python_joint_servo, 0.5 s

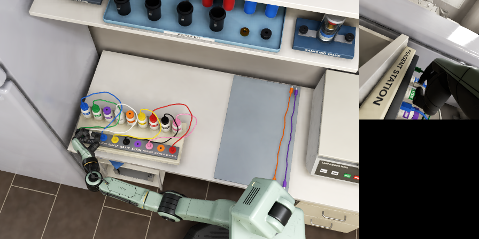R joints -74 41 50 -81 -53 6, 503 672 844, 94 -26 -23, 29 95 11, 0, tips 23 42 126, 24 68 131, 8 54 76, -13 51 67. Torso joints 499. Base. Camera -177 210 2530, 41 4 -91, 6 -100 -2
arm.servo_j([-1.291, 0.713, 0.879, -1.411, -0.925, 0.112])
arm.gripper.move(0.000)
arm.move_thumb(0.023, 0.042, 0.126)
arm.move_index(0.024, 0.068, 0.131)
arm.move_middle(0.008, 0.054, 0.076)
arm.move_ring(-0.013, 0.051, 0.067)
torso.move(0.499)
base.move(0.000, 0.000, 0.000)

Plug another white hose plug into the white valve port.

arm.servo_j([-1.292, 0.715, 0.873, -1.424, -0.926, 0.115])
arm.move_thumb(0.026, 0.066, 0.114)
arm.move_index(0.030, 0.043, 0.113)
